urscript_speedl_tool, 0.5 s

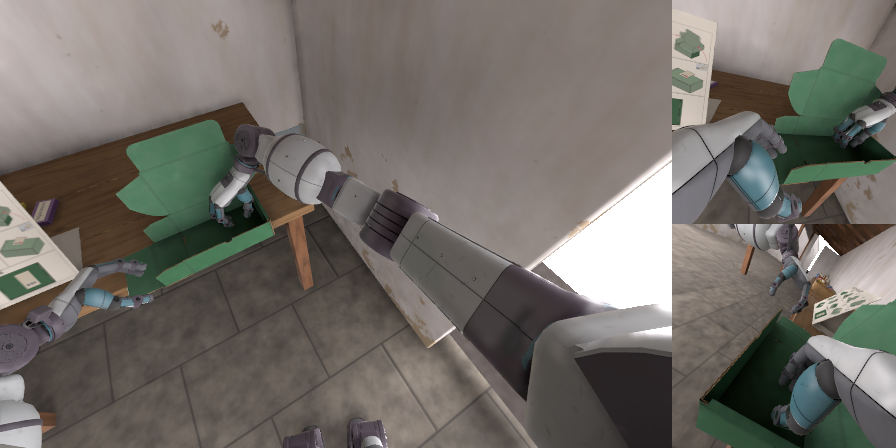R -302 699 515, -2 100 -2, -85 -3 -52, 35, tips 21 30 153, 29 85 154, 5 86 155. L -484 657 279, 62 69 37, 55 -4 -84, 74, tips 21 -12 153, 30 -106 155, 6 -107 155. Base. Camera 744, 0 82 57, 100 0 0

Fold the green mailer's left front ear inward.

speedl(in_tool([-0.001, 0.000, 0.051, 0.00, 0.00, 0.00]), a=5) # right
rq_move(180) # right
set_thumb([0.000, 0.000, 0.000]) # right
set_index([0.000, 0.000, 0.000]) # right
set_middle([0.000, 0.000, 0.000]) # right
speedl(in_tool([-0.019, 0.097, 0.057, 0.38, 0.22, -0.26]), a=5) # left
rq_move(117) # left
set_thumb([-0.001, -0.003, -0.001]) # left
set_index([0.000, 0.000, -0.001]) # left
set_middle([0.000, 0.002, 0.001]) # left
set_base([0.000, 0.000, 0.000])
